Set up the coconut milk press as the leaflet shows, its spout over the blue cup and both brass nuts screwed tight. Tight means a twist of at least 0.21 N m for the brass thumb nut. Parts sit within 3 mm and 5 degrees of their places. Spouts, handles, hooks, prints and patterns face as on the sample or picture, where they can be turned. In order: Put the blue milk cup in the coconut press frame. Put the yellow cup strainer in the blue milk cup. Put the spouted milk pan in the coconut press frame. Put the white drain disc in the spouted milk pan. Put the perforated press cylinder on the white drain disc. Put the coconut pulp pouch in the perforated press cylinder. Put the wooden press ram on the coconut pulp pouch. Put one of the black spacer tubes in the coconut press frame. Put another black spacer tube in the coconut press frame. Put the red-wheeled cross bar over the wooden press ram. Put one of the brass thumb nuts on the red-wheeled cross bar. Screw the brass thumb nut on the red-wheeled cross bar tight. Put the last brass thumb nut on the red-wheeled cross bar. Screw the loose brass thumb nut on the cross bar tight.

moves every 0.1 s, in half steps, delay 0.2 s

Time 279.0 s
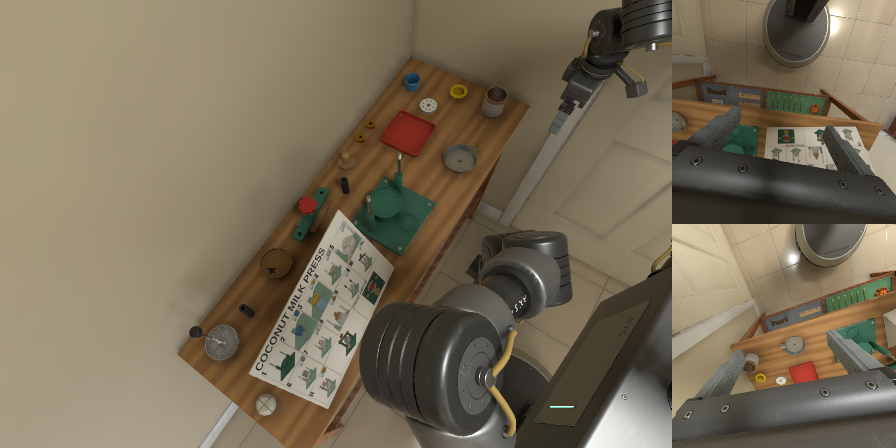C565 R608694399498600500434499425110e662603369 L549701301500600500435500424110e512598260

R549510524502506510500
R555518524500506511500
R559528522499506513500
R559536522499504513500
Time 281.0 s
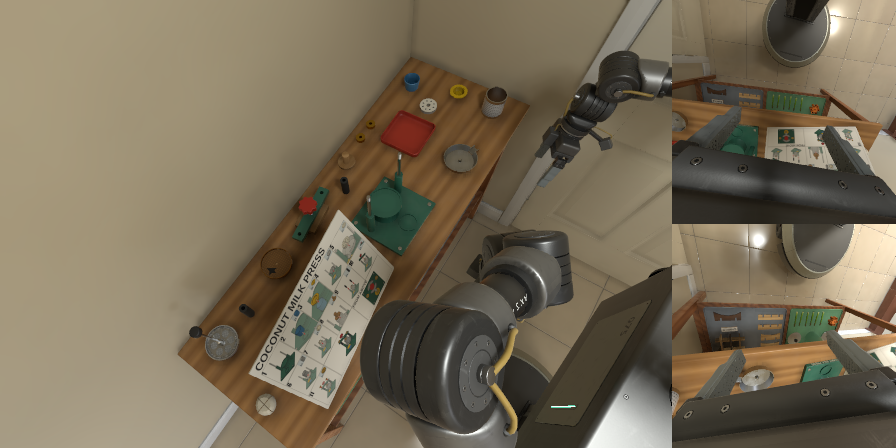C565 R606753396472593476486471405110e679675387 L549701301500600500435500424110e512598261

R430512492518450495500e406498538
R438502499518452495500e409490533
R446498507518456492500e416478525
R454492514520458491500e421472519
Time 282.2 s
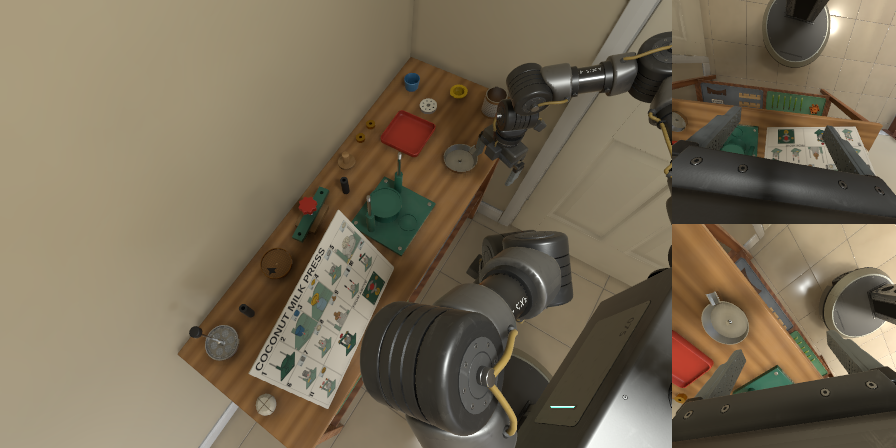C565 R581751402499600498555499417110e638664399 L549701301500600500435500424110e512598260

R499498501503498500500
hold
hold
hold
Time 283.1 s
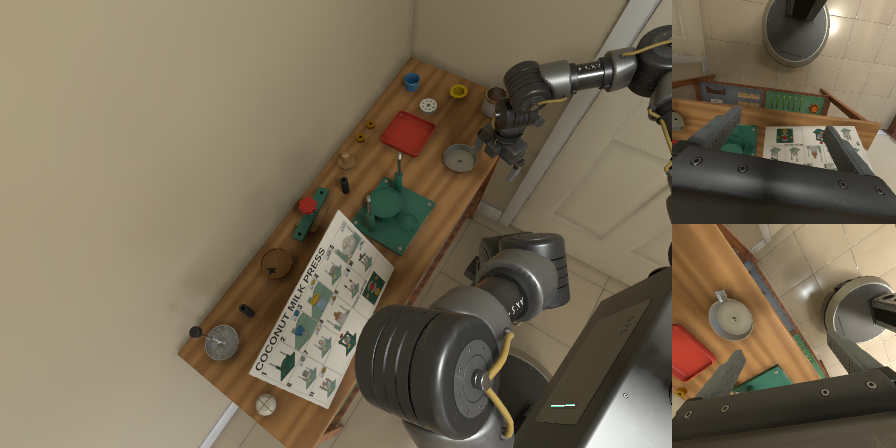C565 R581746400500600500557500418110e638657399 L546701299500600500435500424110e508597256

R518388448e519396474 L472496474500490500500
R518388451e520402470 L488498489
R518390451e522406465 L499498499
R518390451e523406458
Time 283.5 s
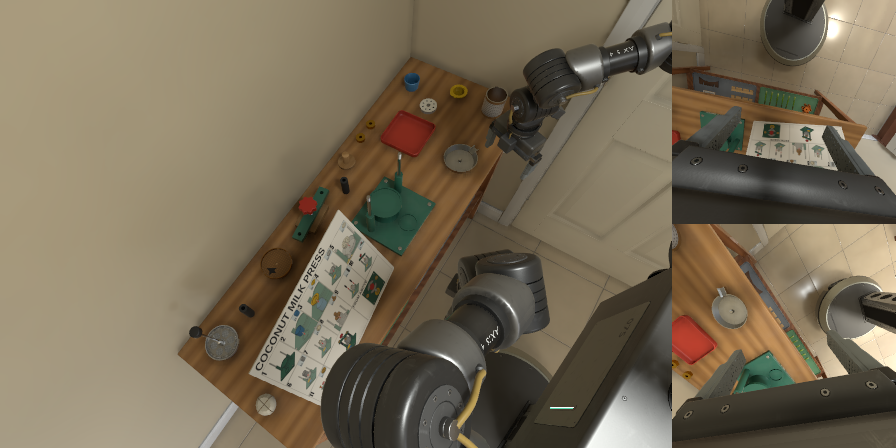C565 R584725391500600500557500418110e643637394 L538699292500600500443500418110e502596250

R517388450e524416457
R515386449e525418452
R515388449e527420448
R514398453e524430451
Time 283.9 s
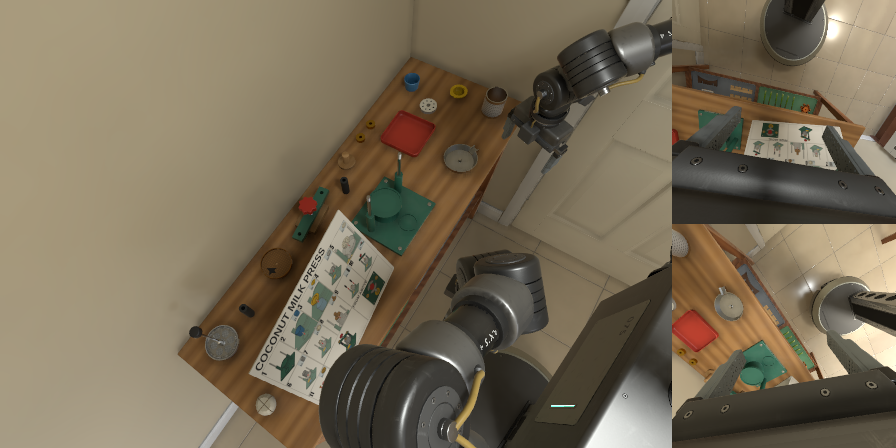C565 R587703381500600500557500418110e648620386 L539699292500600500443500418110e503596250

R513412460e520448458
R510436471
R506460481
R503480491
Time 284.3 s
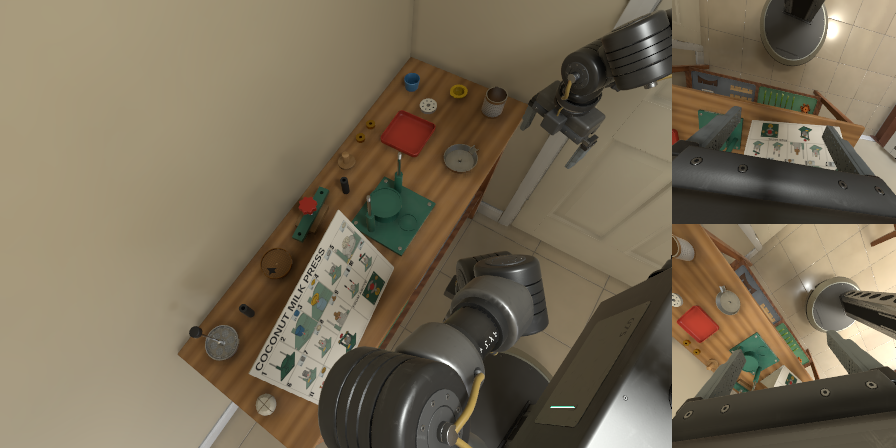C565 R590684373500600500557500418110e652609377 L539699292500600500443500418110e503596250

hold
hold
hold
hold
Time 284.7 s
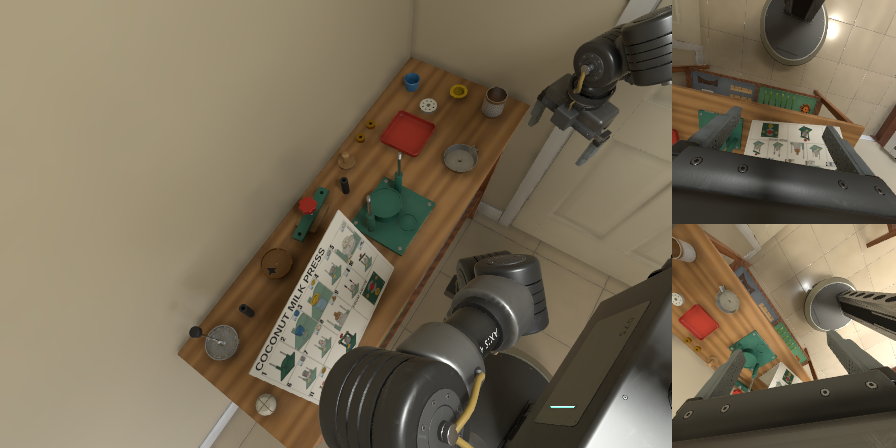C565 R590680371500600500557500418110e653608376 L539699292500600500443500418110e503596250

B500500497
B500500487
B500500473
B500500459
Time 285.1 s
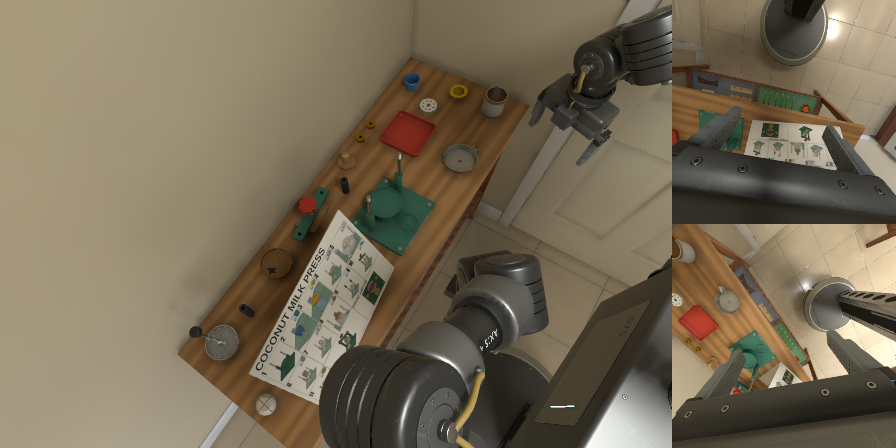C565 R592680371500600500556499417110e654608376 L539699293500600500441500419110e503596251

B500500447
R507500501 B500500438
L503500502 B500500430
R503500499500502500500 B500500426
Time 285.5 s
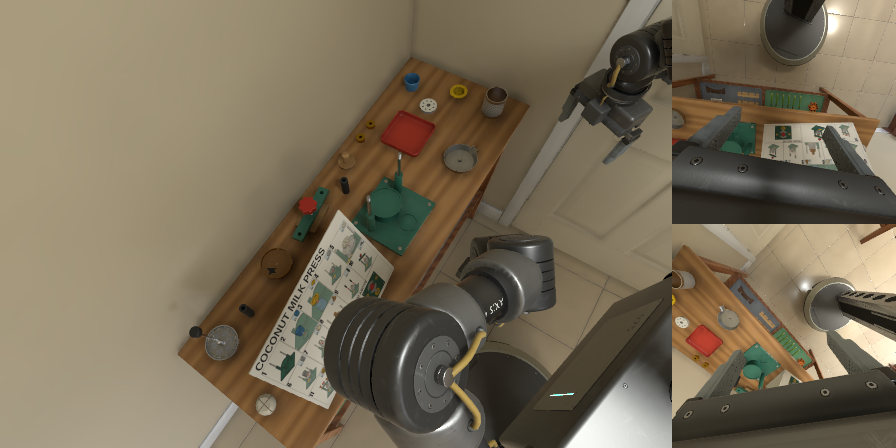C565 R611680372500600500544499410110e673608367 L547699302500600500430500428110e505596266

B500500424
B500500424
B500500428
B500500433
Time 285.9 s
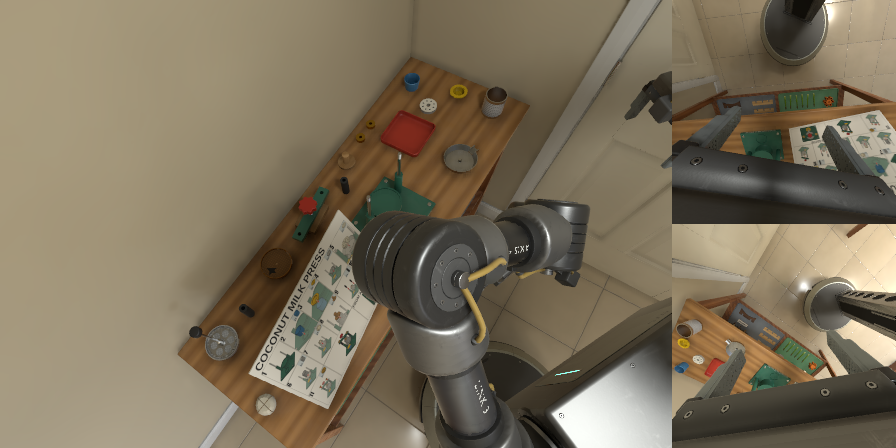C565 R639680367500600499522499402110e699608349 L562699313500600500416500445110e512596287

B500500443
B500500454
B500500467
R494498499 L496500499 B500500480
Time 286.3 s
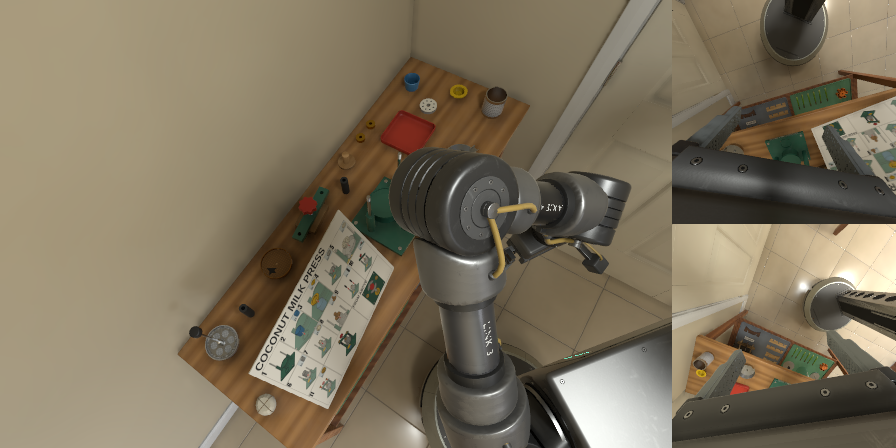C565 R661680359500600499505499400110e716608331 L575699320500600500408500461110e521596303

R494500501 L496500499 B502500494
R494500501500498500500 L494500499 B510500500
B524500501
B538500500
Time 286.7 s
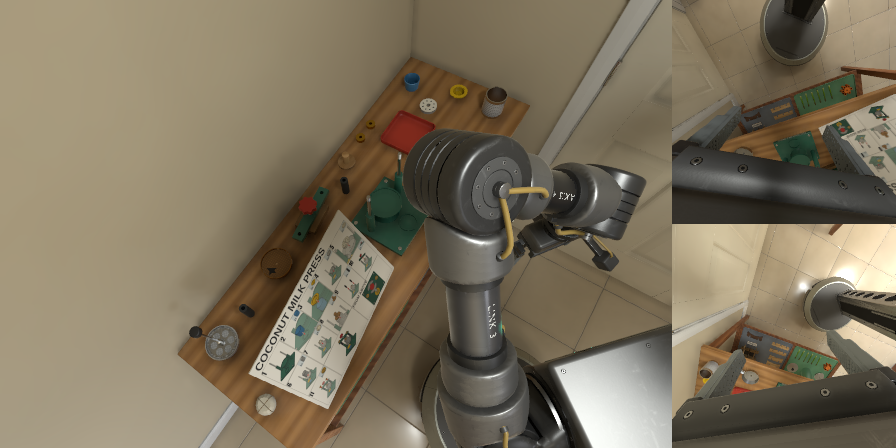C565 R664680358500600500501500400110e718608328 L577699321500600500407500464110e523596307

L498504514 B549500500
B557500500
B562500500
B562500500
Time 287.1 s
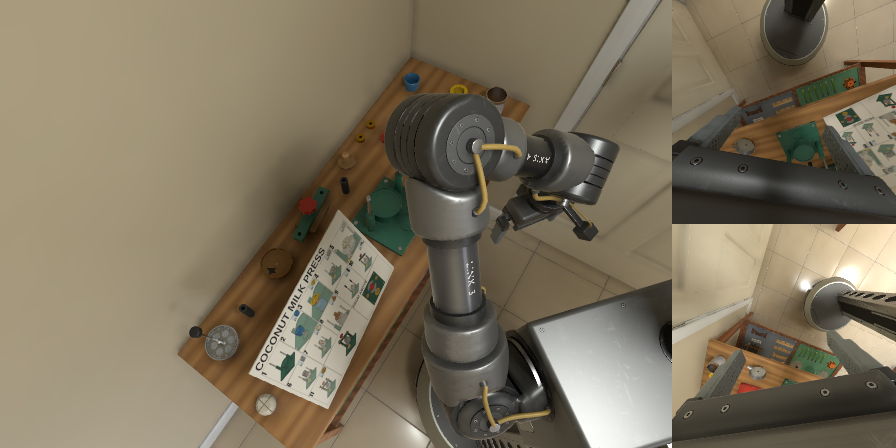C565 R658680377500600500502500400110e713608347 L571699341500600500407500464110e518596326

B560500500
B553500500
B543500500
B531500500
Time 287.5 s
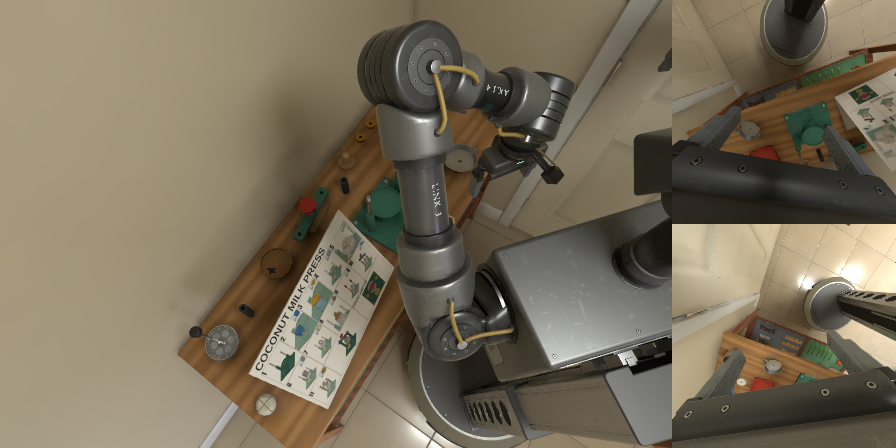C565 R651680402500600499502499400110e706608371 L564699365500600500407500464110e511596350

B517500500
B505500502
B500500508
B499500517
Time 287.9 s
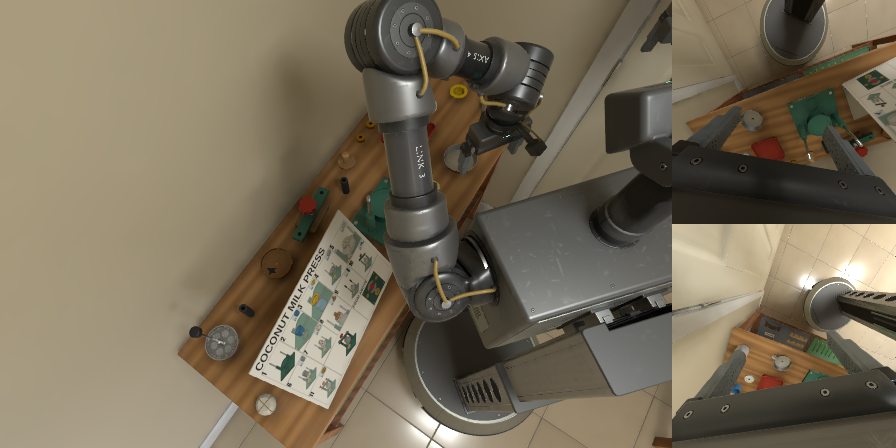C565 R649681411500600499502499400110e704608380 L562699375500600499407500464110e509596358

B500500527
R494502509 B500500537
B500500545
L496500501 B500500552
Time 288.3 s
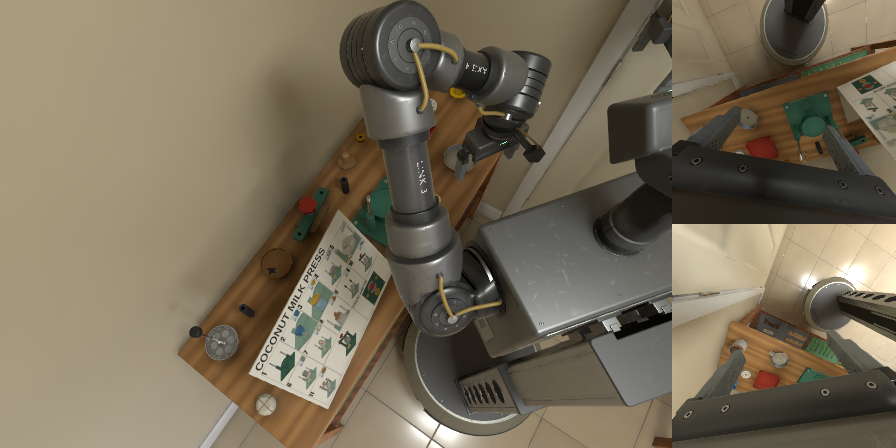C565 R641680414500600500509500400110e697608388 L557699371500600500410500457110e504596352

B500500558
L500498494 B500500566
B500500571
R496500500 B500500575
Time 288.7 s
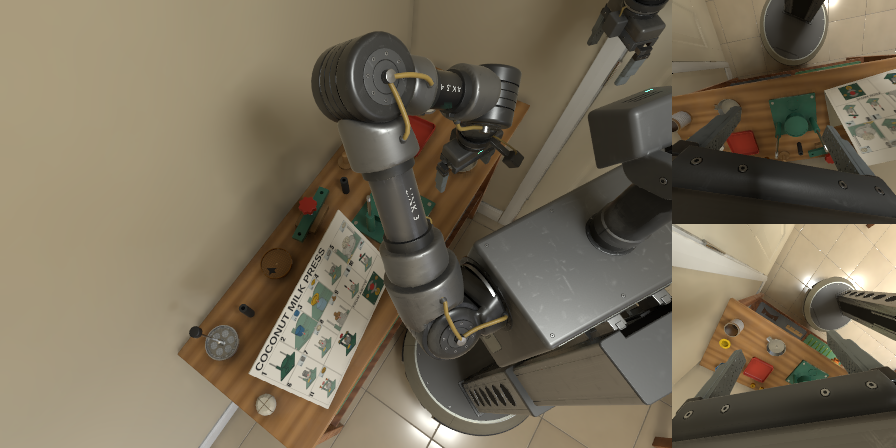C565 R623680420500600499524499403110e685608400 L546699365500600500417500445110e498596341

B500500579
L498500499 B500500582
R499498497 B500500583
B500500584
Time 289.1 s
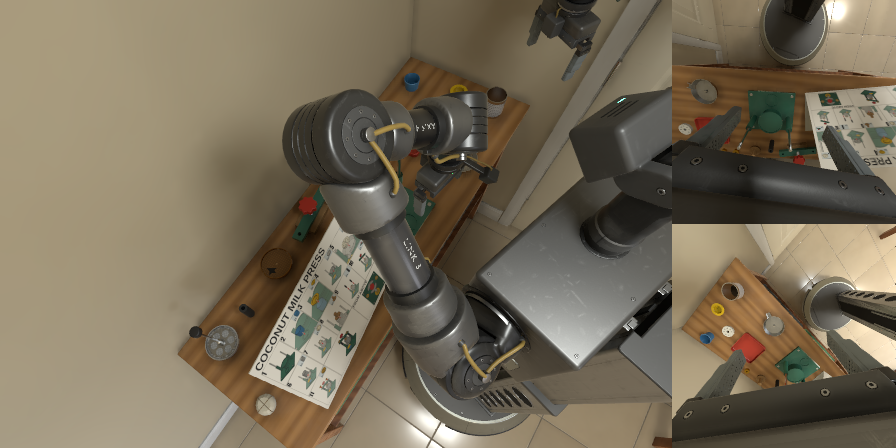C565 R590680425500600499548499412110e653608423 L530699352500600500434500425110e489596314

B500500583
R500500500 B500500580
B500500579
B500500574
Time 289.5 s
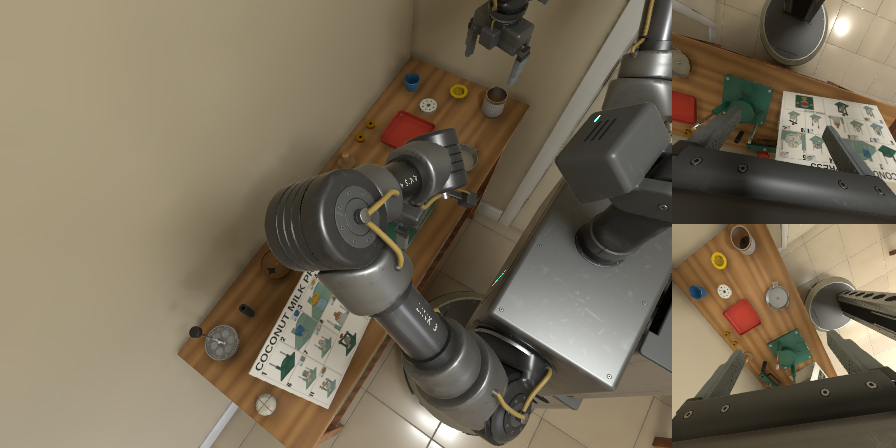C565 R559680421500600499568499426110e620608434 L518699336500600500454500411110e488596289

B500500570
B500500564
B500500559
R503500501 B500500551
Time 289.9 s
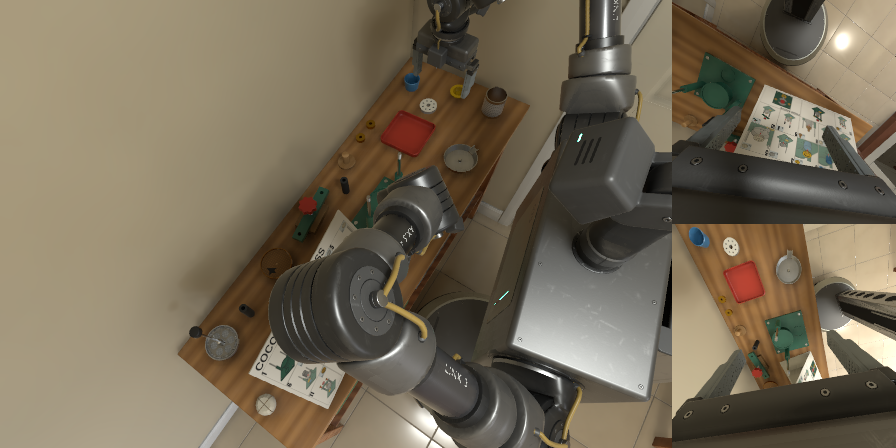C565 R533680412500600500582499442110e590608438 L511699320500600500473500404110e492596268

B500500543
B500500535
B500500525
R503500501 L503500501 B500500516
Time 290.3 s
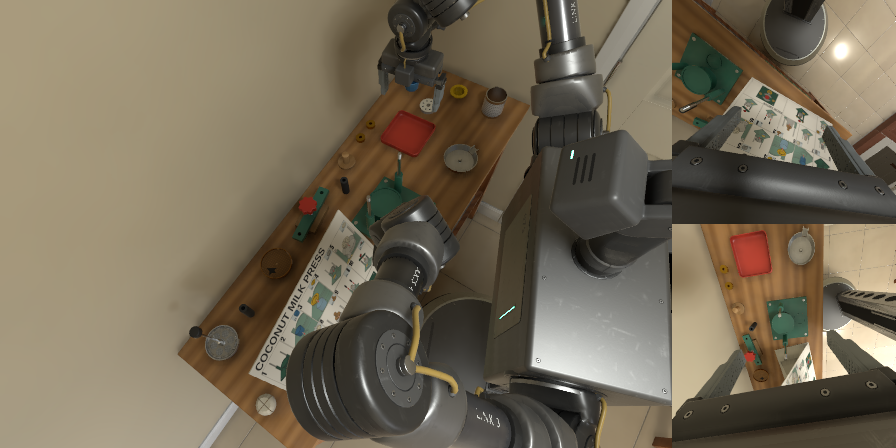C565 R520680404500600500588499452110e575608437 L509699310500600500485500401110e495596257

R503500503 L501500504
hold
hold
hold
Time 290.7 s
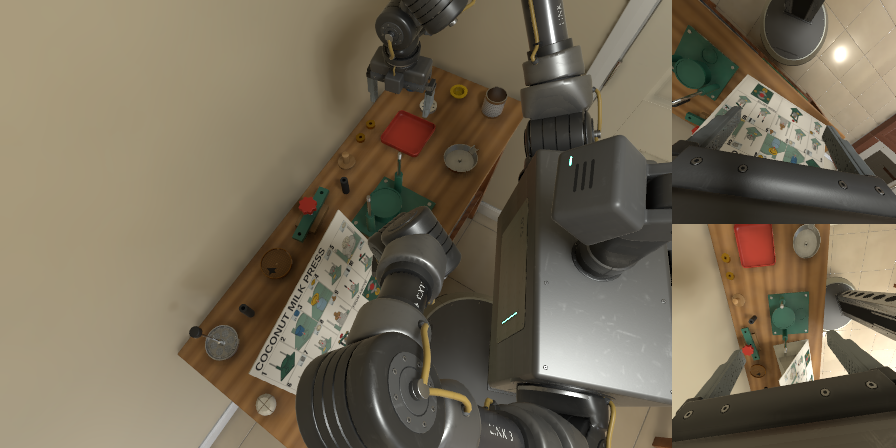C565 R516680401500600500590499456110e568608436 L509699307500600500489500401110e498596253

hold
hold
R498510513
R496524533500498500462
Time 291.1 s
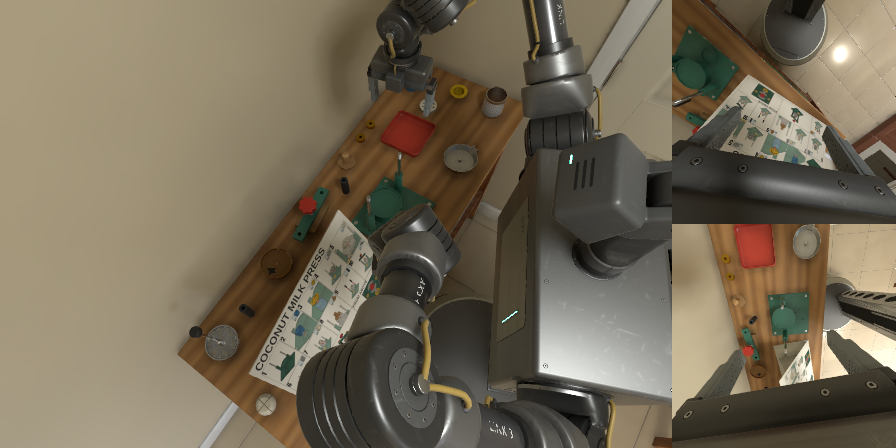C565 R516680401500600500590499456110e568608436 L509699307500600500489500401110e498596253

R494546559500492500500
R492564578501484502500
R493576590501478502500
R497578594500476500500e515560539
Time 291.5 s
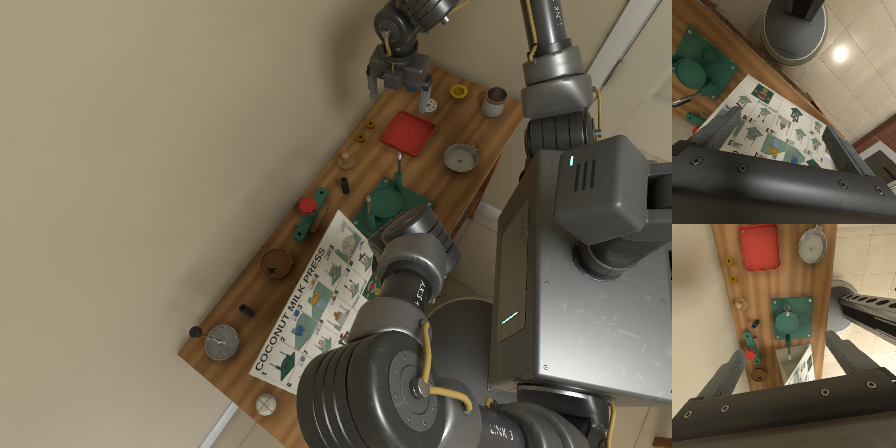C565 R515688411500600499592500461092e568615442 L509699307500600500489500401110e498596253

R502578590502474499500e517556534
R506576589503474501500e521558531
R510578589503474501500e525562532
R512578591501474502500e526562529
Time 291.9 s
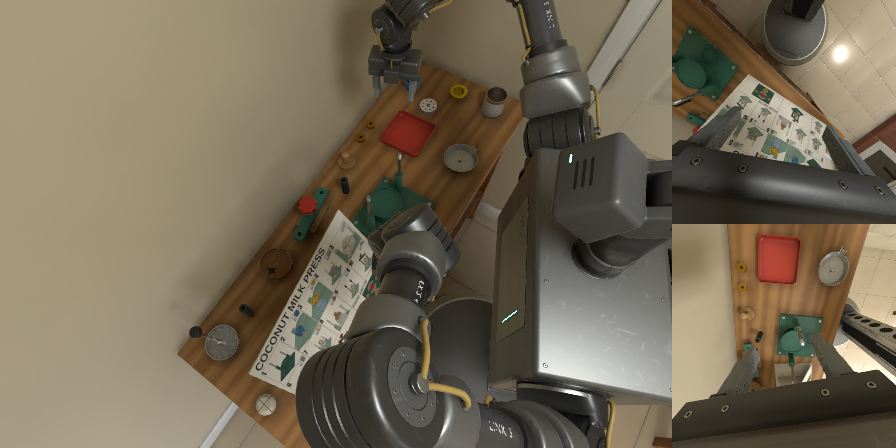C565 R515704429500600499597499477072e572627449 L509699307500600500489500401110e498596253

R515580592501474502500e525558526
R517580593503478501500
R521578592502486499500
R521576590
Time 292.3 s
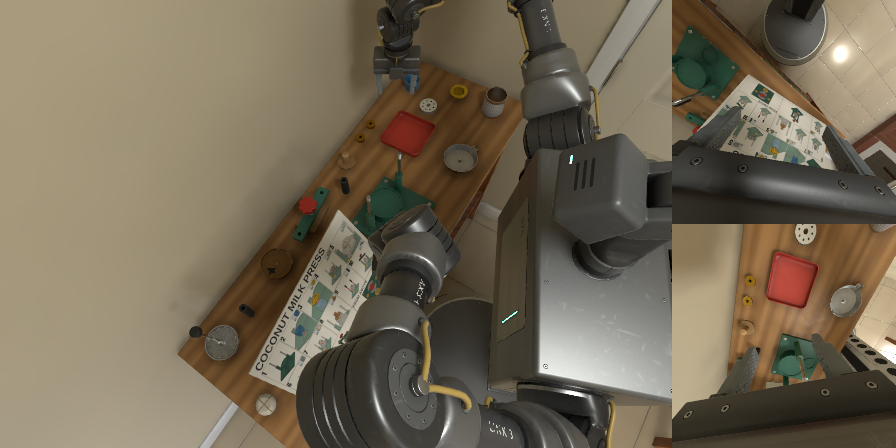C565 R518719447500600499600500493072e577639454 L509699307500600500489500401110e498596253

R523576589
R521576592e515564514
R523576591e508568512
R524576593e505560509
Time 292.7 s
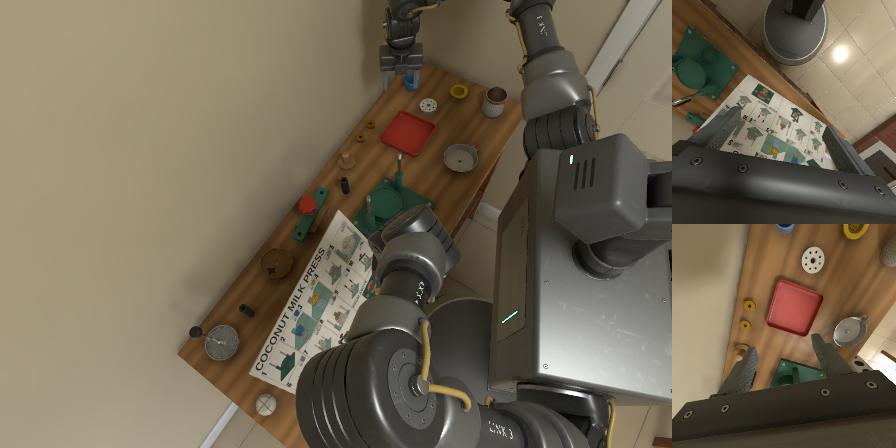C565 R522734465501600499600499496072e579649457 L509699307500600500489500401110e498596253

R524572595503500501500e496550506
R524570595e489542504
R527568596e475540502
R525564597e462542500
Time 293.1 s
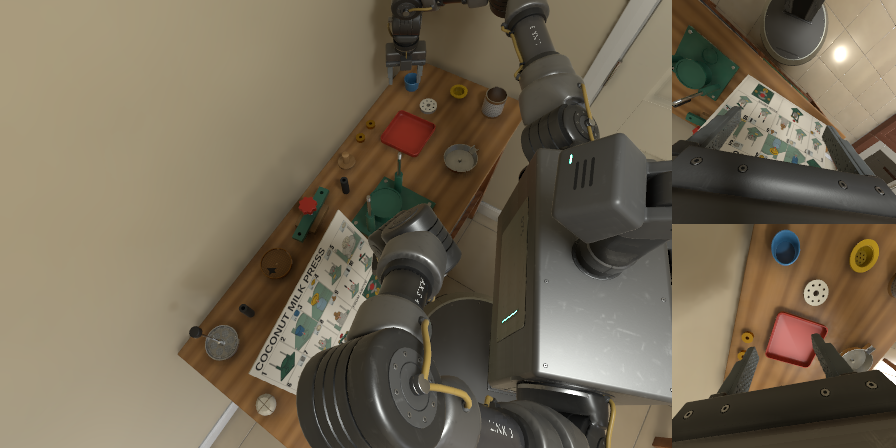C565 R527749483501600499600499496072e578660458 L509699307500600500489500401110e498596253

R528562598e448548496
R527564596e429556489
R525564582e419568482
R517562564e417578472
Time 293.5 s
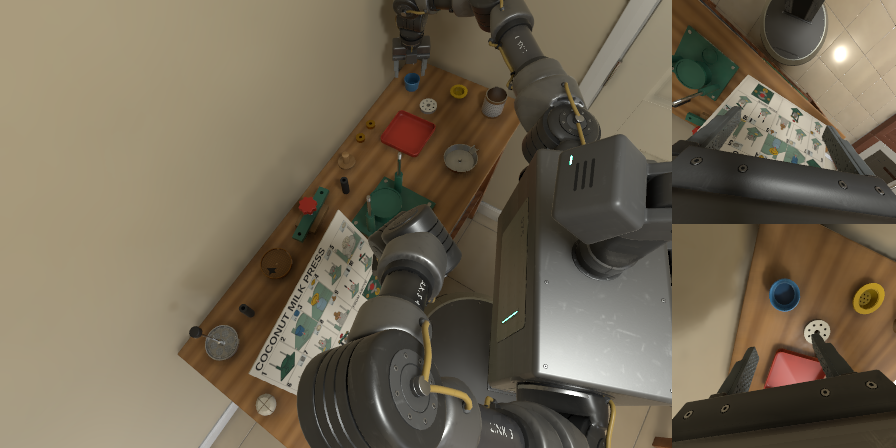C565 R533760500501600499600499496072e572666458 L509699307500600500489500401110e498597253

R508548537e440568475
R500534519e466548479
R497518505
R499506503
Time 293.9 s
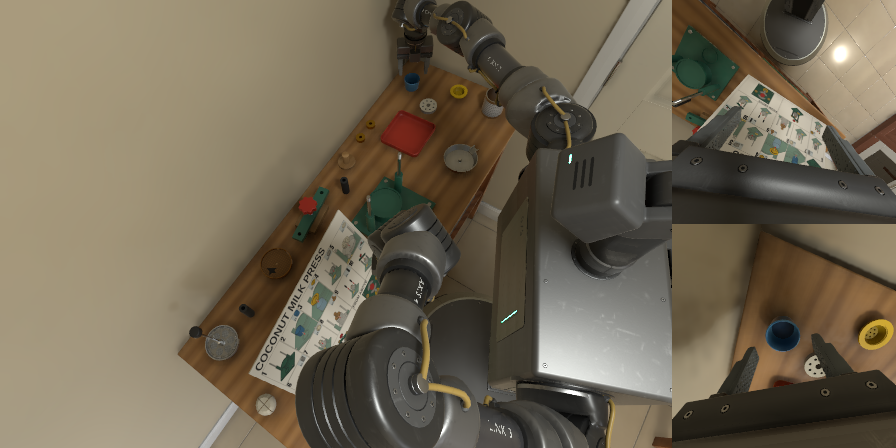C565 R536771511501600500600499496072e557680453 L509699307500600500489500401110e498596253

hold
hold
hold
hold
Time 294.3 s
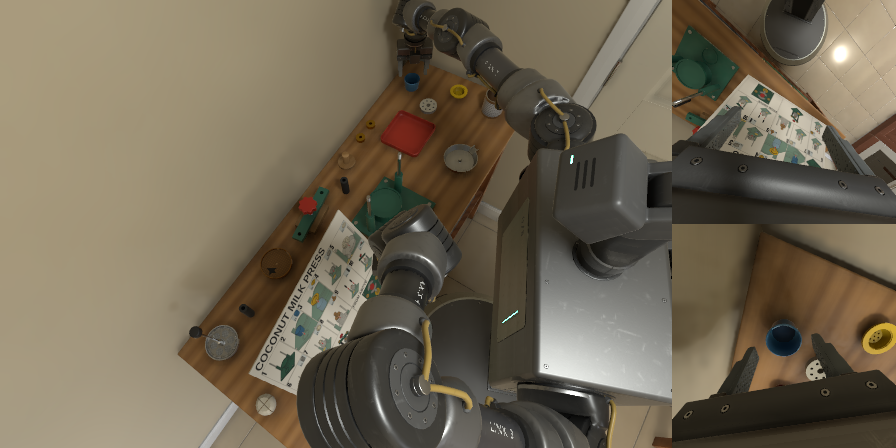C565 R536773511500600500600500496072e555683452 L509699307500600500489500401110e498596253

hold
R499498498
hold
hold
hold
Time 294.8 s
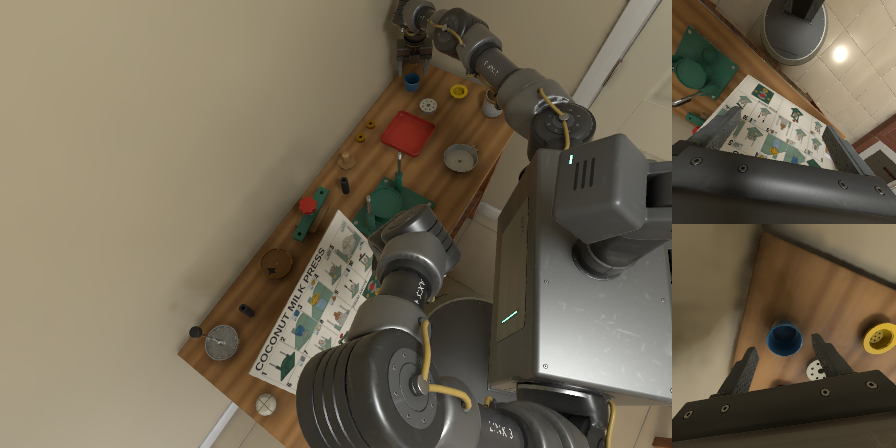C565 R536773511500600500600500496072e555683452 L509699307500600500489500401110e498596253

R499510498
R501522496
R501534496
R501540497
